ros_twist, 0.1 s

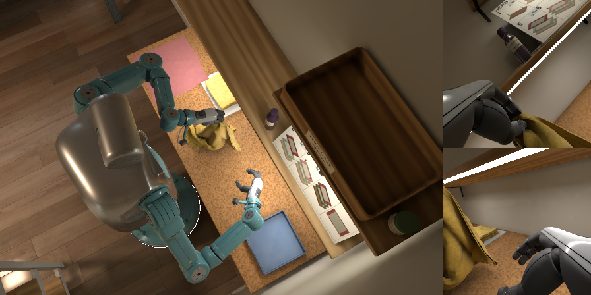R 389 -258 152, -5 75 -66, 99 13 8, 51, tips 15 14 124, 21 79 126, 4 80 125. L 418 -40 312, 44 -14 -88, -84 27 -47, 0, tips 15 -45 122, 20 -57 125, 4 -54 124. Base. Camera 108 -497 1698, 17 25 -95, 81 -59 -1

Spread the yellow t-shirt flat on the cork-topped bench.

right_twist: {linear: {x: 0.099, y: 0.111, z: -0.059}, angular: {x: 0.13, y: 0.00, z: 0.19}}
right_gripper: {position: 0.050}
right_thumb: {thumb_x: 0.000, thumb_y: 0.000, thumb_z: 0.000}
right_index: {index_x: 0.000, index_y: 0.000, index_z: 0.000}
right_middle: {middle_x: 0.000, middle_y: -0.010, middle_z: 0.000}
left_twist: {linear: {x: 0.000, y: 0.000, z: 0.000}, angular: {x: 0.00, y: 0.00, z: 0.00}}
left_gripper: {position: 0.000}
left_thumb: {thumb_x: 0.000, thumb_y: 0.000, thumb_z: 0.000}
left_index: {index_x: 0.000, index_y: 0.000, index_z: 0.000}
left_middle: {middle_x: 0.000, middle_y: 0.000, middle_z: 0.000}
cmd_vel: {linear: {x: 0.000, y: 0.000}, angular: {z: 0.00}}
